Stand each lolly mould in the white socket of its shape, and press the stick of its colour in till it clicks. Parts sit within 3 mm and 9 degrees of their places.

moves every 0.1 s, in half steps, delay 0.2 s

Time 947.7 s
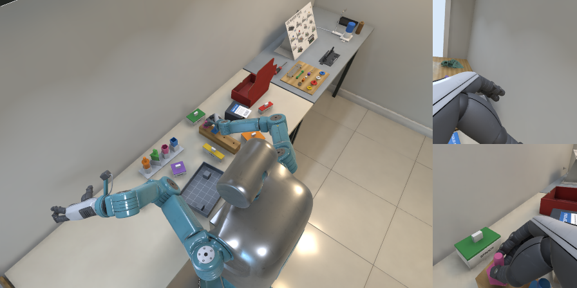C552 R496821542435572524535500594010t515532625i521558626m504556626e582760485 L391708359443553563574500567096t515512623i521394624m504394625e456741383

R500456500t501513496
R498426500i500491497m500495498
R497406497e518458509
R481406485500496500500e510460509
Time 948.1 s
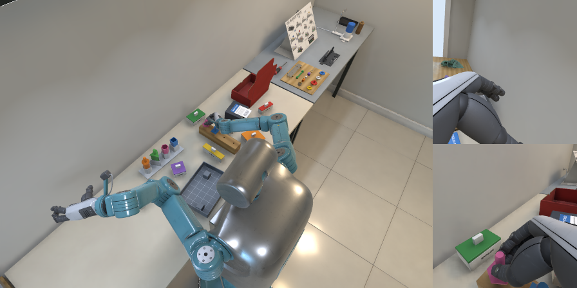C552 R496817542435572524535500594008t515535624i521558625m504558625e583758485 L391708359443553563574500567096t515512623i521394624m504394625e456741383

R457420466500490500500
R436442451500486500500
R424462442500482500500
R419476436498480500500
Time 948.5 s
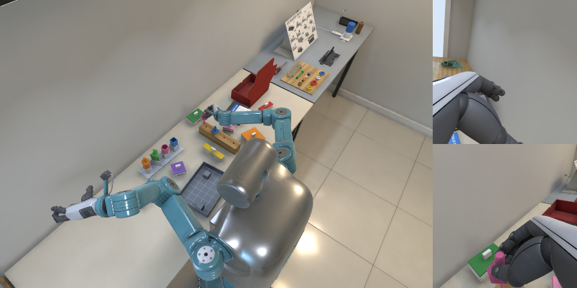C552 R491798539434572522532500595008t515534624i522557625m504558625e584751487 L391708359443553563574500567096t515512623i521394624m504394625e456741383

R415484435498480500500e448502503
R415490435500482500500e440502501
R415492435500482500500
R416494433500482500500
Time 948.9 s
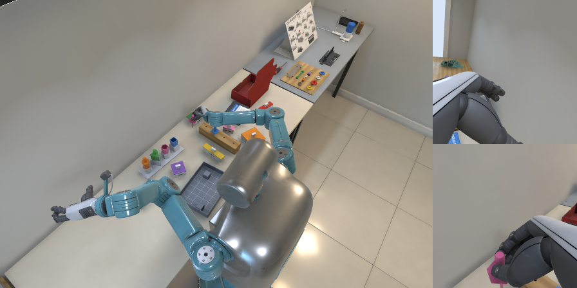C552 R475792525432572513519500598008t515534624i522557625m504557625e575752488 L391708359443553563574500567096t515512623i521394624m504394625e456741383

R416492433500482502500
R418494434500480502500e435504490
R417498436500480500500e433502487
R424512442500484500500e437508482
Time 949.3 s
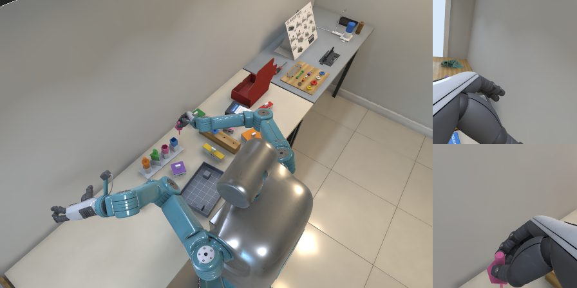C552 R454790509431572502504501600008t515534624i522557625m504557625e558754486 L391708359443553563574500567096t515512623i521394624m504394625e456741383

R437528449500486500500e445516480
R459528467500490500500
R483516485t502513496
hold
